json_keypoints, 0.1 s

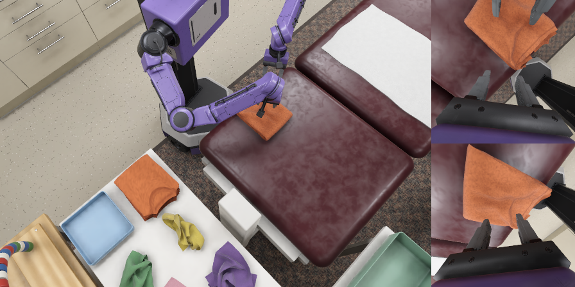R 488 -83 865, -10 22 -97, -92 -38 1, 55. L 438 37 866, 9 -23 -97, -92 -38 1, 55. Base. Camera 750 -733 2024, -26 30 -92, 81 58 -4
{"right": {"points": [500.3, -109.1, 981.9, 522.8, -68.7, 865.0, 453.2, -97.5, 865.9]}, "left": {"points": [428.0, 64.8, 982.2, 403.7, 22.4, 866.4, 472.7, 50.9, 865.6]}, "base": [0.0, 0.0, 0.000]}

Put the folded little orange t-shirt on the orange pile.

{"right": {"points": [525.2, -102.4, 979.5, 539.3, -60.1, 861.9, 475.6, -100.4, 863.9]}, "left": {"points": [427.4, 53.4, 979.7, 408.2, 7.1, 864.4, 471.3, 47.0, 862.1]}}
